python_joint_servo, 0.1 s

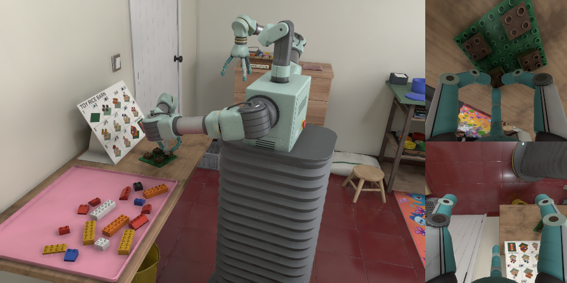R joints -14 108 41 114 -113 134 97, 327 -428 331, 0 0 -100, 35 94 0, 142, tips 0 -82 147, 71 41 147, -71 41 147. L joints 76 6 -85 80 -140 111 28, 509 -35 32, 0 0 -100, 99 -16 0, 22, tips 0 19 133, 17 -9 132, -17 -9 132. Torso joints 397. Base. Camera -251 1230 777, 36 -83 -42, -91 -41 3
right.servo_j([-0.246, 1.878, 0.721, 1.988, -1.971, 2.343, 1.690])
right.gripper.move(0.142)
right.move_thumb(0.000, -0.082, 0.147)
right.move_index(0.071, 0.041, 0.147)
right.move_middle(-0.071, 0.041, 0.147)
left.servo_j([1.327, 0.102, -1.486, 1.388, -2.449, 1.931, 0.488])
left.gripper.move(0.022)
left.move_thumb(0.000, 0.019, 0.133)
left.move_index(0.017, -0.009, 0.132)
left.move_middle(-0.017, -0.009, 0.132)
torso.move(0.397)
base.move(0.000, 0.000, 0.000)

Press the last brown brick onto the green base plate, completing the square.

left.servo_j([1.318, 0.099, -1.488, 1.380, -2.453, 1.922, 0.488])
left.gripper.move(0.008)
left.move_thumb(0.000, 0.013, 0.129)
left.move_index(0.009, -0.005, 0.128)
left.move_middle(-0.009, -0.005, 0.128)
